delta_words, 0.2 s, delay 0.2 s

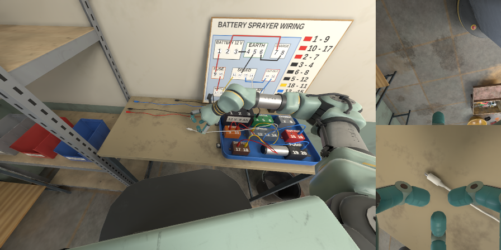R 46 473 400, -48 85 22, 78 53 -35, 23, tips 0 -19 133, 17 10 132, -17 10 132. L -411 205 50, 0 100 0, 99 0 17, 142, tips 0 82 147, 71 -41 147, -71 -41 147. Base. Head -10 50. Camera 531, 0 77 64, 100 0 0

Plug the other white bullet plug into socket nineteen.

R left 16 down 20 away 4 ccw 4 close 1t500500500i500500500m500500500 L right 0 tipaway 0 B500500500
